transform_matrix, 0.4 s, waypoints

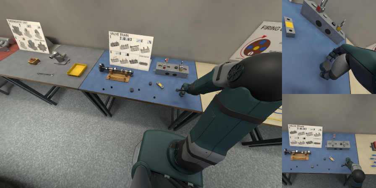R 512 -23 31, 0 0 -100, 100 -8 0, 49, tips 15 15 124, 22 79 125, 4 79 125. Base. Camera 8 191 680, 52 14 -84, 26 -97 0
matrix: 0.083 0.997 -0.004 0.512 0.997 -0.083 0.000 -0.023 -0.001 -0.004 -1.000 0.031; gripper: 0.049; thumb: 0.015 0.015 0.124; index: 0.022 0.079 0.125; middle: 0.004 0.079 0.125
base: 0.000 0.000 0.000

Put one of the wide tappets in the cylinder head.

matrix: 0.085 0.996 0.013 0.512 0.996 -0.085 -0.003 -0.023 -0.002 0.013 -1.000 0.027; gripper: 0.042; thumb: 0.015 0.021 0.124; index: 0.022 0.074 0.125; middle: 0.004 0.075 0.125
